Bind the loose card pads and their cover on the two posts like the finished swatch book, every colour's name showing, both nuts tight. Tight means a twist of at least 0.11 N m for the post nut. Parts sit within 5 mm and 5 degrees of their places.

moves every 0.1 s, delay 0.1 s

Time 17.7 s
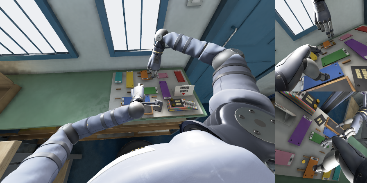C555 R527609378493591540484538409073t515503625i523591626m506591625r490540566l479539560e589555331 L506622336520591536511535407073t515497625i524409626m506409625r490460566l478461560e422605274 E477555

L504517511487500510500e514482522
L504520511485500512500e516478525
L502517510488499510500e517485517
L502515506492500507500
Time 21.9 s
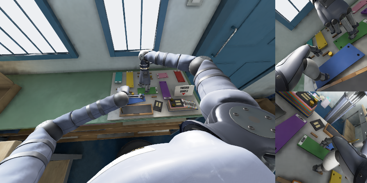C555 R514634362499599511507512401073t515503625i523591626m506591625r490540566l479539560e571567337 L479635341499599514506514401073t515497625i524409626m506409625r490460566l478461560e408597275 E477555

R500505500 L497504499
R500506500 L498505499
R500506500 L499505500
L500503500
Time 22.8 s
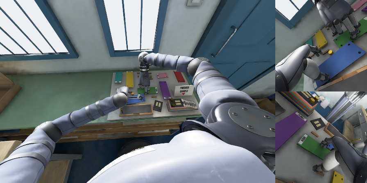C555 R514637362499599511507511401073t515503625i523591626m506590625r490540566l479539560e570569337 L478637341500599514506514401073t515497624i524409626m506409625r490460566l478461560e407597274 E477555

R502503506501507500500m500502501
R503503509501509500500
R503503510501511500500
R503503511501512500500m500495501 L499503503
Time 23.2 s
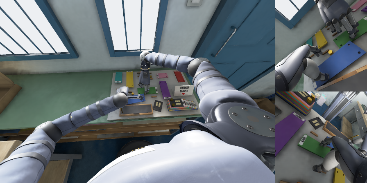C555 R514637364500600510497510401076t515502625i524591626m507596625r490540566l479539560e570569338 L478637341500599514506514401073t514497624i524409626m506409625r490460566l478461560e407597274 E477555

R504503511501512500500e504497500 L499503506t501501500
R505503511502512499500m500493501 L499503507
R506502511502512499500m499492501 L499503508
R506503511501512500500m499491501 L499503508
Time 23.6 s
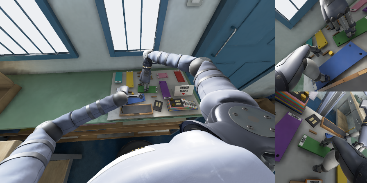C555 R516636368502600510480510403076t515502625i524591626m507596625r490540566l479539560e571568338 L478637343500599513506513401078t515502624i524409626m506409625r490460566l478461560e407597275 E477555

R506503511501512500500m499492501 L499502508t501494501
R506503509502511499500m500492500 Lt501493501
R505503507502508499500m500493500 Lt501492501
R503503505501504499500 Lt501492501
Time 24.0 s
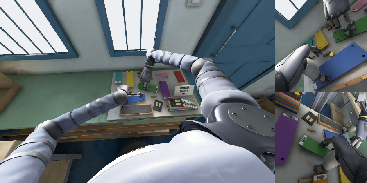C555 R518636371503600509465510407074t515502625i524591626m506592625r490540566l479539560e573568337 L478637345500599513506513401078t515502624i524409626m506409625r490460566l478461560e408597276 E477555

L499503502t501492501
Lt501492500
hold
Lt501492500
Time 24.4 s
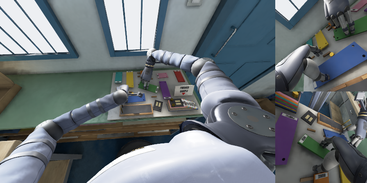C555 R518636371503600509463510408073t515502625i524591626m506589625r490540566l479539560e574569337 L478637345500599513506513401074t515498624i524409626m506409625r490460566l478461560e408597276 E477555

R502501502m500497501 L500503504
R502499502 L500503505
R501498502m500498500 L500504506t501494501
R500496502m500500499 L499504505
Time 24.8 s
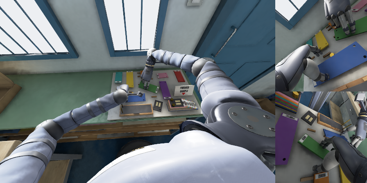C555 R519636371504599510463510408072t515502625i524591626m506588626r490540566l479539560e574568336 L478637346500599513506513401073t515497624i524409626m506409625r490460566l478461560e408596276 E477555

R500493501m500502500 L499502504
R500490501m500504500 L499500503
R501484501501500500500 L499498502t502492501
R502476502502498501500 L500496501
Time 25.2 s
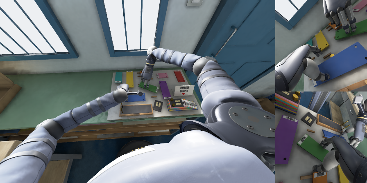C555 R519632371504599510463511408073t515502625i524591626m506590626r490540566l479539560e575567336 L478636347500599513506513401073t515497624i524409626m506409625r490460566l478461560e408596276 E477555

R506470504507495502500 L500493500
R511468507512491502500 L503490499e500495504
R514469509515488502500 L512490497501500499500t500501500e506496506
R515470510516488502500 L523492495501500498500t499505499e514501507
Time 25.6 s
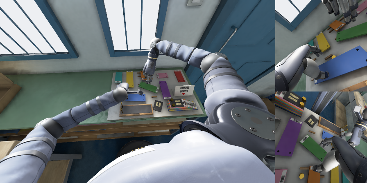C555 R522620374500597524472523407074t515502625i524591626m506591626r490540566l479539560e581562335 L478633346500599514506514401067t516491625i524409626m506409625r490460566l478461560e408595277 E477555

R513477509514490502500 L532497493501500497500t499506499e522506507
R510484506510493501500 L539500492501499497500e527508507
R505492504505496500500 L541502491501499497500
L540502491501500496500
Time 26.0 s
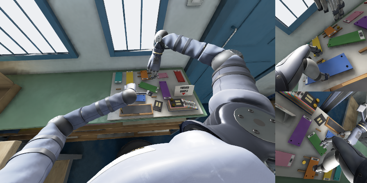C555 R527610378494591541483539410074t515502625i524591626m506591626r490540566l479539560e589556331 L493632343504599515507515401073t516497624i524409626m506409625r490460566l478461560e416597280 E477555

R499500500 L533502493501500497500
L525501495501500498500
L514500497
hold
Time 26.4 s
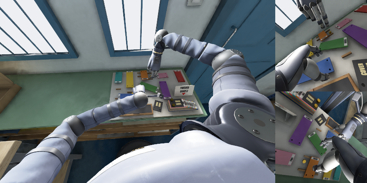C555 R527610378494591541484539409074t515502625i524591626m506591626r490540566l479539560e589556331 L506632340507598517508516402073t515497624i524409626m506409625r490460566l478461560e428600281 E477555

R500500500
hold
Lt500497500i500503500m500503500
L501503501497503502500t500490500m500504500r500500499
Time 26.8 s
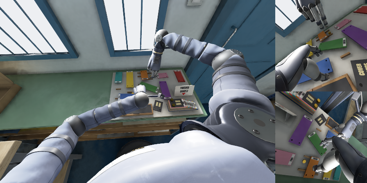C555 R527610378494591541484539409074t515502625i524591626m506591626r490540566l479539560e589556331 L507632340508598517508516402073t515497624i524409626m506409625r490460566l478461560e429600281 E477555

L501506501494506505500t500498500i500502500m500503500r499500500
L501509502493507506500t500490500i499505500m500505500r500500499l500500499
L501511502493506505500t499503500i500501500m501500500r500500501l501500500e503493507
Re501497500 L501511501m500499500e502496503
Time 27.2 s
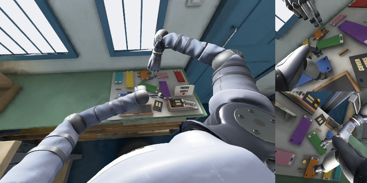C555 R527610378494591541484539409074t515502625i524591626m506591626r490540566l479539560e589556331 L507636341502600508499508400060t516489624i523414626m506414625r490460565l478461559e430598282 E477555

L501511500
L500507499
L500503499500500500500t500501500
hold
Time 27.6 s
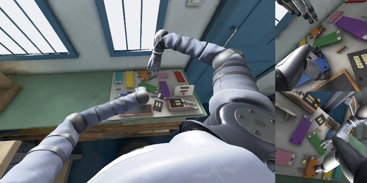C555 R527610378494591541484539409074t515502625i524591626m506591626r490540566l479539560e589555331 L507639341501600506497506400066t515493624i524413626m506412625r490460566l479461559e431598283 E477555

L500500500
Lt500496500i500503500m500504500
Lt500495500i500504500m500505500
Lt500495500i500504500m500505500
Lt500495500i500504500m500505500
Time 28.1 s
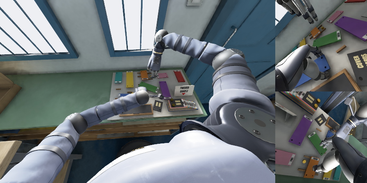C555 R527610378494591541484539409074t515502625i524591626m506591626r490540566l479539560e589555331 L507639341501600506497506400059t515490624i524416626m506416625r490460566l479461559e431598283 E477555

Lt500496500i500505500m500505500
Lt500501500i500505500m500499500
Lt501494500i500502500m500503500r500500499
Lt502479497i499507499m500509498r500500497l500500498
Lt503465493i498514498m500516496
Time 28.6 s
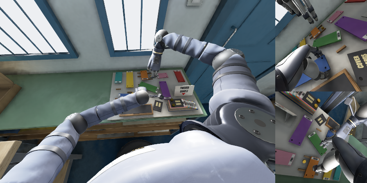C555 R527610378494591541484539409074t515502625i524591626m506591626r490540566l479539560e589555331 L507639341501600506497506400056t515490624i524419626m506418625r490460566l479461559e431598283 E477555

Lt503464491i498517497m500517495r500500497l500500497
Lt502463491i499520497m499519495r500500497
Lt502464490r500500497l501499498
Lr500500497l501499498
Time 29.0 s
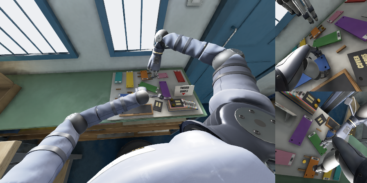C555 R527610378494591541484539409074t515502625i524591626m506591626r490540566l479539560e589555331 L507639341501600506497506400052t515486624i524419625m506419625r490460562l479461556e431598283 E477555

Lt503463490i498519497r500500497l500499498
hold
L500498500m500519495r500499497l500500498
L500487500e498492506
L500475498500502500500l500499498e492480514
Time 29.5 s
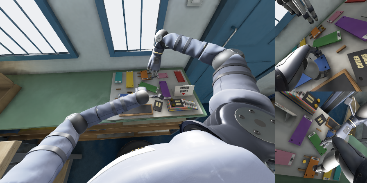C555 R527610378494591541484539409074t515502625i524591626m506591626r490540566l479539560e589555331 L507639341501600506497506400052t515486624i524420626m506420625r490460559l479460553e431598283 E477555

L497468492500509500500e482478512
L493468485500518500500r499499499l500499499e472481505
L490473479500525500500e463484499
L488478475501530500500e459485494
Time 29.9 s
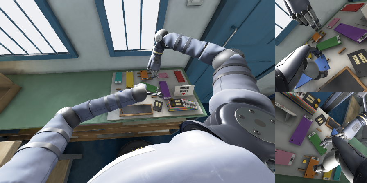C555 R527610378494591541484539409074t515502625i524591626m506591626r490540566l479539560e589555331 L506627337502600506484506401052t515486624i524420626m506420625r490459557l478459552e423590287 E477555

L487482474501532500500r500498499e458484491
L488484476501533499500e461481491
L489487478501533499500e466486489
L488488479502533500500e470487488
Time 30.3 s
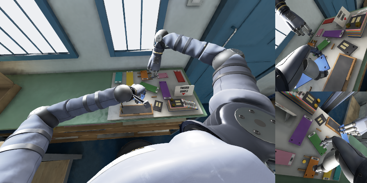C555 R527610378494591541484539409074t515502625i524591626m506591626r490540566l479539560e589555331 L501619327505600506442508419052t515486624i524420626m506420625r490457556l478458551e406583284 E477555

L488489481502533500500
L488491483502533499500
L489494485502532499500
L489496487503532500500
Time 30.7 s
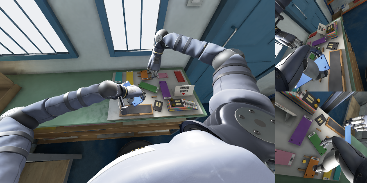C555 R527610378494591541484539409074t515502625i524591626m506591626r490540566l479539560e589555331 L496614318508599506411510456052t515486624i524420626m506420625r490457556l478458551e395576280 E477555

L489498489503533500500
L489499491503533499500
L488499493503532499500
L488500494504532500500
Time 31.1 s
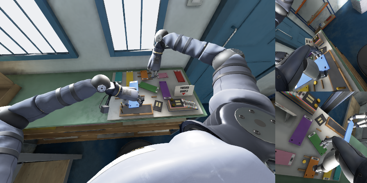C555 R527610378494591541484539409074t515502625i524591626m506591626r490540566l479539560e589555331 L491613313511599506401511504052t515486624i524420626m506420625r490457556l478458551e391572279 E477555

L488500495504532500500
L488500497505532500500
L488501499505532500500
L487501501505532500500
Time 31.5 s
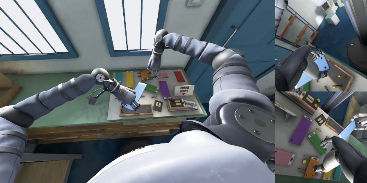C555 R527610378494591541484539409074t515502625i524591626m506591626r490540566l479539560e589555331 L486613311515599506414510550052t515486624i524420626m506420625r490457556l478458551e394573281 E477555

L486500504505532500500
L485500506506532501500e513487514
L484501507506532501500e512482514
L484501508507532500500e511484512
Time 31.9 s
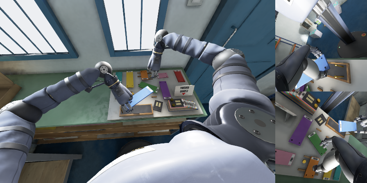C555 R527610378494591541484539409074t515502625i524591626m506591626r490540566l479539560e589555331 L480613312519598506447505584052t515486624i524420626m506420625r490457556l478458551e399571285 E477555

L486502508506529500500
L488504507505524501500
L492508504503515501500
L496511502502506500500
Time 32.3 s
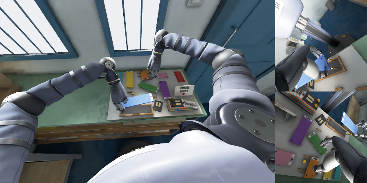C555 R527610378494591541484539409074t515502625i524591626m506591626r490540566l479539560e589555331 L474614316521598506487497599052t515486624i524420626m506420625r490457556l478458551e404566290 E477555

L499508500501502500500t502463490
L500503500
hold
hold
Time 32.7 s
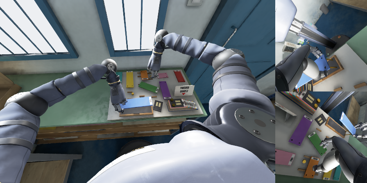C555 R527610378494591541484539409074t515502625i524591626m506591626r490540566l479539560e589555331 L473618316521598506493495600052t514486624i524420626m506419625r490457556l478458551e405567290 E477555

hold
L501501500499500500500
L502502500498500500500
L502503499
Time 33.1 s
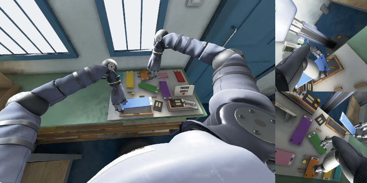C555 R527610378494591541484539409074t515502625i524591626m506591626r490540566l479539560e589555331 L473618316521598506493496600052t514486624i524420626m506419625r490457556l478458551e405567290 E477555

L500504500
L499505500
L499505500500500500500
hold
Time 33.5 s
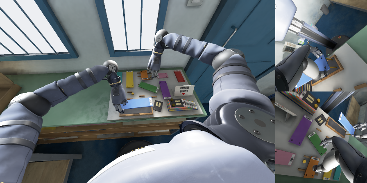C555 R527610378494591541484539409074t515502625i524591626m506591626r490540566l479539560e589555331 L473620316521598504493497600052t514486624i524420626m506419625r490457556l478458551e406568290 E477555

hold
hold
L500500499
L499501499
L499502499499501499500
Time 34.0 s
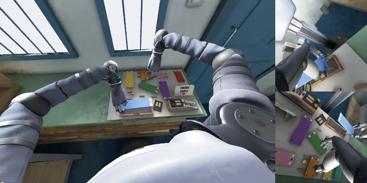C555 R527610378494591541484539409074t515502625i524591626m506591626r490540566l479539560e589555331 L473620316521598504493497600052t514486624i524420626m506419625r490457556l478458551e406569290 E477555

L500503500
L500502500500500500500
L500501500
L500501500
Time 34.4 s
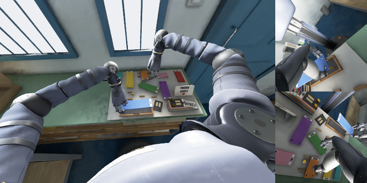C555 R527610378494591541484539409074t515502625i524591626m506591626r490540566l479539560e589555331 L473621316521598504493498600052t514486624i524420626m506419625r490457556l478458551e406569290 E477555

L500501499500500501500
L501501499500500502500
L501501500500500503500
hold
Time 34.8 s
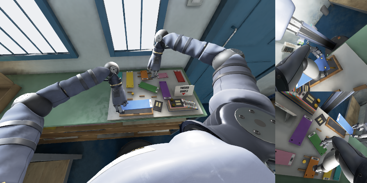C555 R527610378494591541484539409074t515502625i524591626m506591626r490540566l479539560e589555331 L473622316519598504493498600052t514486624i524420626m506419625r490457556l478458551e407569290 E477555

hold
L500500500
hold
hold
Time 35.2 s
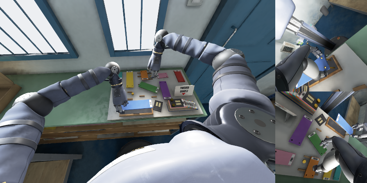C555 R527610378494591541484539409074t515502625i524591626m506591626r490540566l479539560e589555331 L473622316518598504493497600052t514486624i524420626m506419625r490457556l478458551e408569291 E477555

L500506500
L500513500499500501500
L500518500t504463490
L500520499500500501500
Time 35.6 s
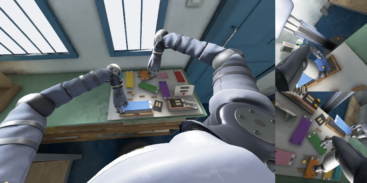C555 R527610378494591541484539409074t515502625i524591626m506591626r490540566l479539560e589555331 L473626316517599503493498600052t514486624i524420626m506419625r490457556l478458551e408571291 E477555

L500518499e503505500
L500514500500500501500
L500511500500500502500
L500509500
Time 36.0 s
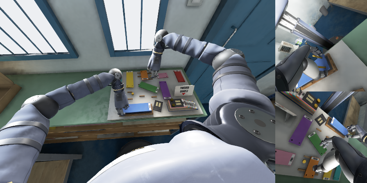C555 R527610378494591541484539409074t515502625i524591626m506591626r490540566l479539560e589555331 L473633316515599503493498600052t514486624i524420626m506419625r490457556l478458551e410573290 E477555

L500505500500500501500
hold
hold
Lt503472494i499514498m499515497
